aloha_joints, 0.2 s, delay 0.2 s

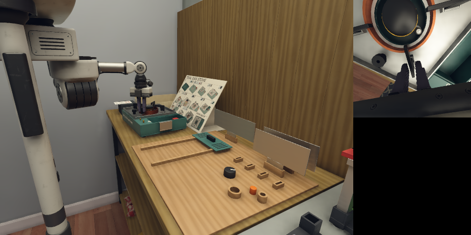R joints -97 100 86 119 80 88 -61, 580 253 954, 0 -1 -100, 63 -78 1, 15. Torso joints 638. Base. Camera 139 -685 1217, 56 78 -29, 81 -58 1
[-1.690, 1.737, 1.508, 2.070, 1.390, 1.542, -1.062, 0.13, 0.638, 0.000, 0.000, 0.000]

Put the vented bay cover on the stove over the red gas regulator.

[-1.670, 1.795, 1.429, 2.055, 1.303, 1.586, -1.108, 0.13, 0.638, 0.000, 0.000, 0.000]
